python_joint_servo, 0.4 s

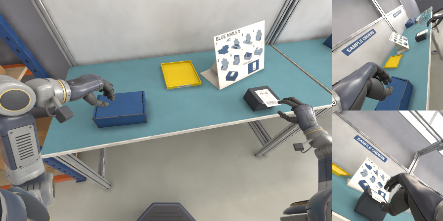R joints 85 43 -62 51 -36 55 71, 540 -531 1010, 83 17 -53, 52 10 85, 35, tips 15 21 125, 24 71 126, 6 71 126, -10 40 66, -21 39 59. L joints 55 42 -37 124 63 -95 -7, 439 195 1169, 25 -18 -95, -78 54 -31, 10, tips 15 -34 125, 21 -59 125, 4 -60 125, -12 -60 122, -28 -62 109. Torso joints 681. Base. Head 0 52. Camera 108 -1 1535, 62 0 -79, 0 -100 0
right.servo_j([1.490, 0.748, -1.086, 0.884, -0.633, 0.964, 1.235])
right.gripper.move(0.035)
right.move_thumb(0.015, 0.021, 0.125)
right.move_index(0.024, 0.071, 0.126)
right.move_middle(0.006, 0.071, 0.126)
right.move_ring(-0.010, 0.040, 0.066)
right.move_little(-0.021, 0.039, 0.059)
left.servo_j([0.966, 0.728, -0.639, 2.165, 1.098, -1.660, -0.127])
left.gripper.move(0.010)
left.move_thumb(0.015, -0.034, 0.125)
left.move_index(0.021, -0.059, 0.125)
left.move_middle(0.004, -0.060, 0.125)
left.move_ring(-0.012, -0.060, 0.122)
left.move_little(-0.028, -0.062, 0.109)
torso.move(0.681)
base.move(0.000, 0.000, 0.000)
head.move(0.003, 0.903)

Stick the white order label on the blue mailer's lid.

right.servo_j([1.487, 0.743, -1.084, 0.870, -0.631, 0.971, 1.223])
right.gripper.move(0.022)
right.move_thumb(0.015, 0.028, 0.124)
right.move_index(0.023, 0.066, 0.125)
right.move_middle(0.006, 0.067, 0.126)
left.move_thumb(0.015, -0.035, 0.125)
left.move_index(0.021, -0.060, 0.126)
left.move_middle(0.004, -0.061, 0.125)
left.move_little(-0.028, -0.062, 0.110)
